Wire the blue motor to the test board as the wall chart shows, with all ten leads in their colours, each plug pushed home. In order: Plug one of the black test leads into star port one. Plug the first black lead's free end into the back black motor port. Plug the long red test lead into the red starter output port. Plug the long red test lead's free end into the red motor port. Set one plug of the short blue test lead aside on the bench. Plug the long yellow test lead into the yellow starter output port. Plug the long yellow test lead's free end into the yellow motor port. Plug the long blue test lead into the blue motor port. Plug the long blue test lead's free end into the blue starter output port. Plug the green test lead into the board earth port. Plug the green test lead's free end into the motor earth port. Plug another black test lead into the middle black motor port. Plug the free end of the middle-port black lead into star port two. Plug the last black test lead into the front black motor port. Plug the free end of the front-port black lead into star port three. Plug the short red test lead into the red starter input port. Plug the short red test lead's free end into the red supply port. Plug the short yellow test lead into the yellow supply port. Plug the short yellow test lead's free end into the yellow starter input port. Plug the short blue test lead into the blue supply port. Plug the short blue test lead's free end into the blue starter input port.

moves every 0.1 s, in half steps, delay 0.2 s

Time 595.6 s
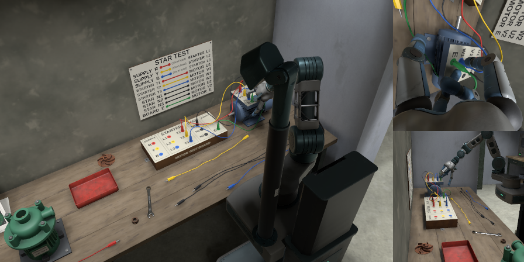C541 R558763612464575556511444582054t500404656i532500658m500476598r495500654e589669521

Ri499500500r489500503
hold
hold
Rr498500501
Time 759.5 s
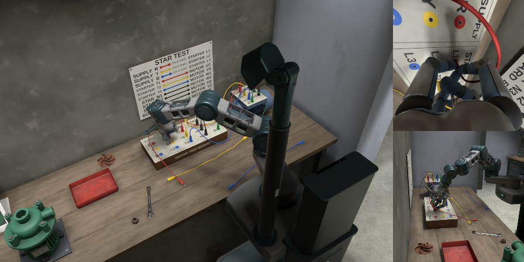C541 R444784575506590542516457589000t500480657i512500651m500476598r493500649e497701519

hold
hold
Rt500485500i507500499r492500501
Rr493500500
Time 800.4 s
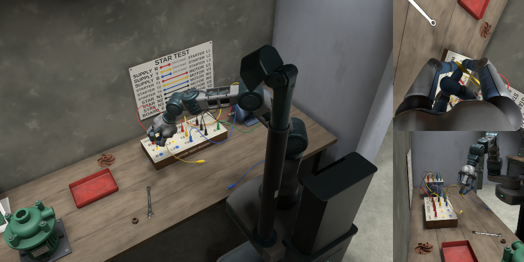C541 R439754532457588521486470594000t500484657i524500661m500476598r500500650e536680504

R507570582523472504500
R506568562523472504500
R504560539522474502500
R503544518516480503500
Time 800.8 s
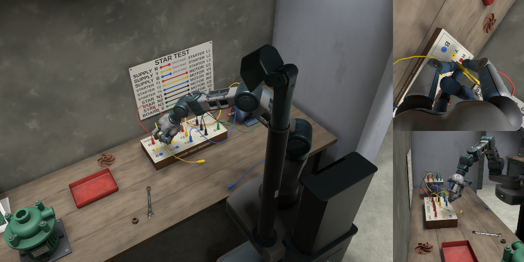C541 R440769550451584526468456584000t500484657i524500661m500476598r500500650e535686511

R502526504512488502500
R500510497
R500504497
hold
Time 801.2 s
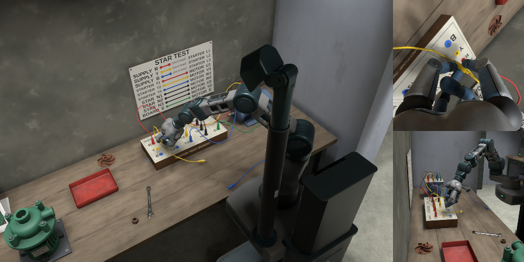C541 R440776554447580528458447573000t500484657i524500661m500476598r500500650e534690513

hold
R500500500
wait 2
R500486500
R500470500
R500452500500502500500
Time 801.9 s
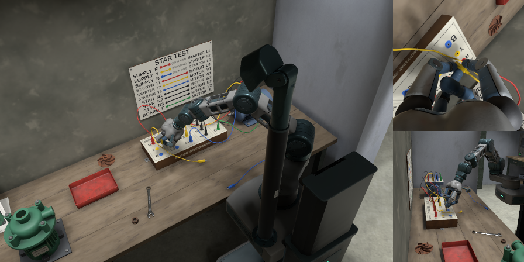C541 R440777554447580528458447574000t500484657i524500661m500476598r500500650e534690513

R497442497500506500500
R493450489500518497500
R490468484501530496500
R487482478503536497500
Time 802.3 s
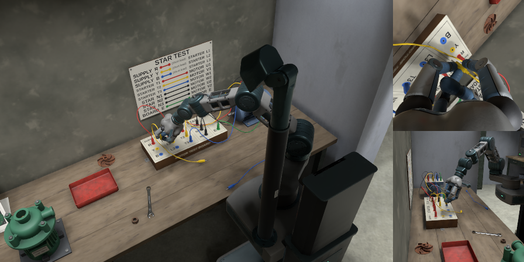C541 R440768554447580529460447574000t500484657i524500661m500476598r500500650e536686512

R488492477504538498500
R490496478507538498500
R488500480508538499500e449526465
R487500478509538502500
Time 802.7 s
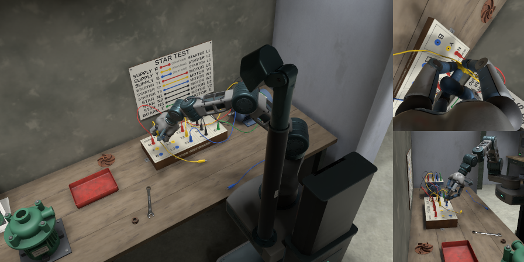C541 R438763550457581541477447581000t500484657i524500661m500476598r500500650e530686506

R488500477509538502500
R488502477510538503500
R490504478513538506500
R491506480515536507500
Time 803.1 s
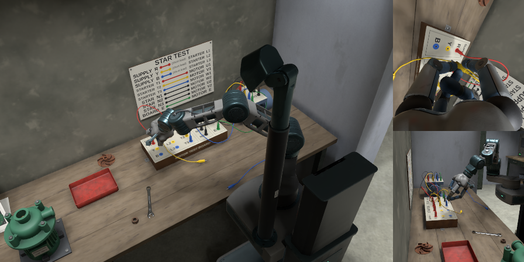C541 R436762546470578555500442582000t500484657i524500661m500476598r500500650e520690500

R490512481515534507500
R494528485512528507500
R499544489510520506500
R504552498507512504500
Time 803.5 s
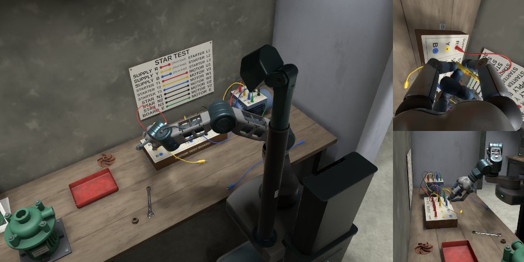C541 R434763542482571568523436573000t500484657i524500661m500476598r500500650e507697492

R504552501
R505542504
R504528501
R503514500
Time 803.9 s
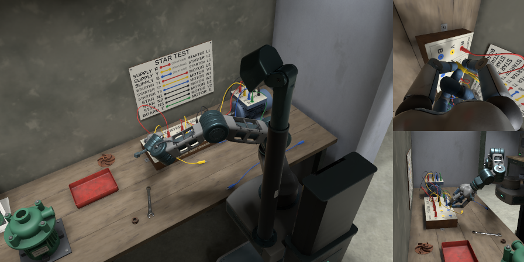C541 R435773541487567573532433567000t500484657i524500661m500476598r500500650e501704489

hold
hold
hold
hold
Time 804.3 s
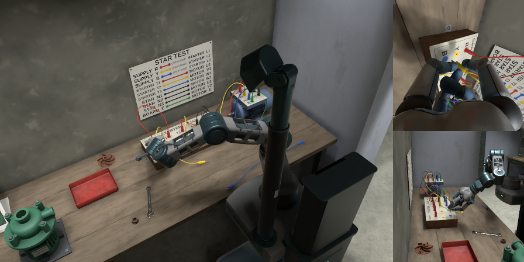C541 R435777541487567573532433567000t500484657i524500661m500476598r500500650e501706489

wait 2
R497504510
R491506521
R486512533
R484514538
R487516534
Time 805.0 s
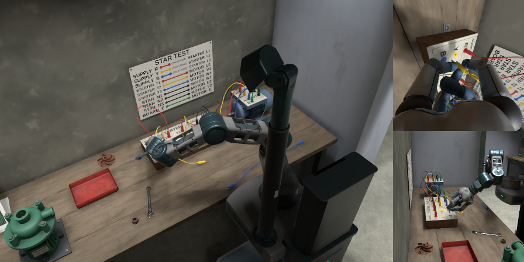C541 R434778544487567573532433567000t500484657i524500661m500476598r500500650e500706491

R495514525499498502500
R500514516
R504512511
R502508507
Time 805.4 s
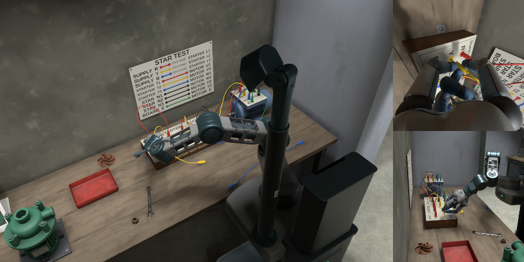C541 R432781550487568572532434568000t500484657i524500661m500476598r501500650e498709494

R503504505
R503504505
R502506504
R500508503e502510501
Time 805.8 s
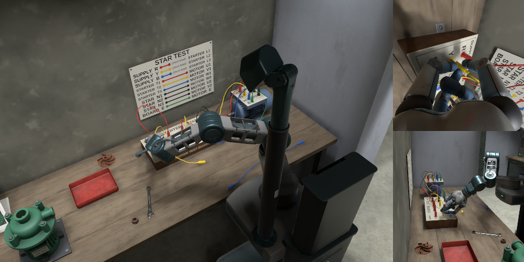C541 R432783552487568572532434568000t500484657i524500661m500476598r501500650e499710496

R500510503t500501501e497516500
Re499508502
Rr507500495
R503508505t500502500
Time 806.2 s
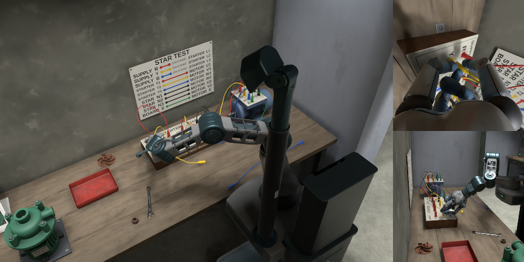C541 R432784552486568572532434568000t500484657i524500661m500476598r501500650e499711496

Rr507500496
Rt500502499
hold
R503506505
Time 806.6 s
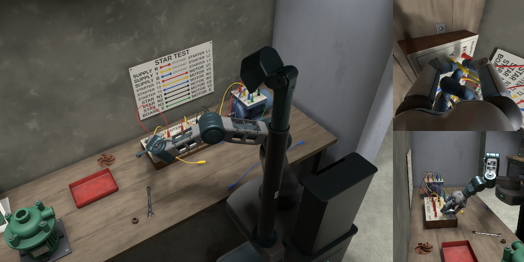C541 R432784552486568572532434568000t500484658i525500661m500476598r502500649e499711496

R500498503500502497500
R501490498501504498500
R503486487t500501499
R509482471502504501500
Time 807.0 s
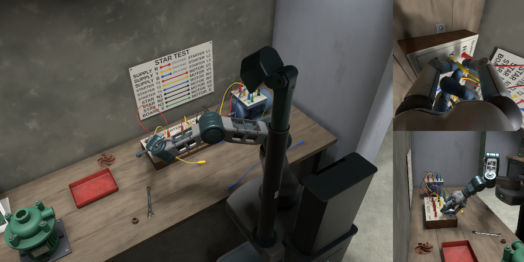C541 R432783552486568572532434568000t500484658i525500661m500476598r501500650e499711496

R514482462502504501500t500501498
R514486462502504501500t500501499r508500495
R512492471
R508494481
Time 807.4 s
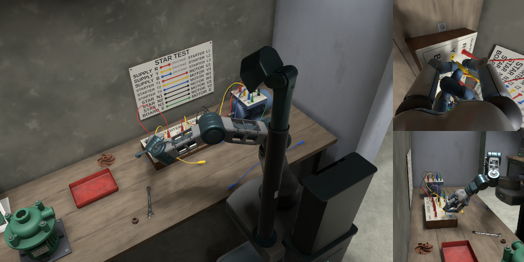C541 R434780548488567573534434566000t500484657i525500661m500476598r501500650e499709492

R505498491
hold
hold
R500500500
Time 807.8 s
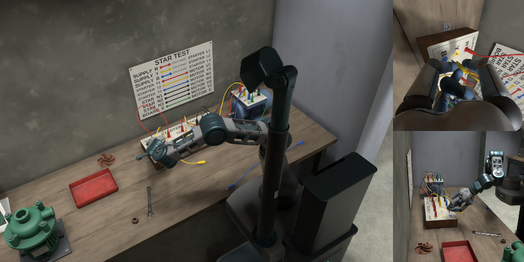C541 R436779543488567574535434566000t500484657i525500661m500476598r501500650e501707490

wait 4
R494500510499500502500
R488502521496500502500
R482506534492500501500
R479510537490500502500
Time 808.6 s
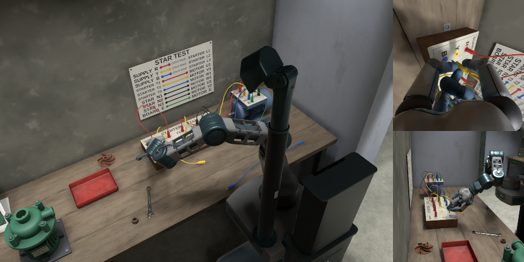C541 R435779543488567573536434566000t500484657i525500661m500476598r501500650e500707490

R487512531
R497514519
R502510510
R502508507
